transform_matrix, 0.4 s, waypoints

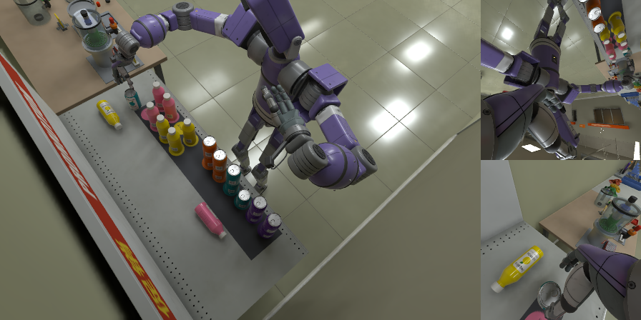R 467 -474 139, 16 39 -91, 23 -91 -35, 78, tips 15 0 125, 21 93 125, 4 93 125, -13 94 122. L 287 181 606, -13 -93 35, 59 21 78, 77, tips 15 -1 125, 21 -92 125, 4 -93 126, -12 -93 122. Base. Camera 691 473 1214, -32 -28 -90, -76 65 7
right matrix: 0.960 0.231 0.156 0.467 0.156 -0.908 0.388 -0.474 0.231 -0.348 -0.908 0.139; gripper: 0.078; thumb: 0.015 0.000 0.125; index: 0.021 0.093 0.125; middle: 0.004 0.093 0.125; ring: -0.013 0.094 0.122
left matrix: 0.797 0.590 -0.129 0.287 -0.305 0.208 -0.929 0.181 -0.522 0.780 0.346 0.606; gripper: 0.077; thumb: 0.015 -0.001 0.125; index: 0.021 -0.092 0.125; middle: 0.004 -0.093 0.126; ring: -0.012 -0.093 0.122
base: 0.000 0.000 0.000

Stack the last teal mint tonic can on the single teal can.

right matrix: 0.986 0.005 0.166 0.463 -0.007 -0.998 0.067 -0.456 0.166 -0.067 -0.984 0.145
left matrix: 0.797 0.590 -0.129 0.287 -0.305 0.208 -0.930 0.181 -0.521 0.780 0.345 0.606
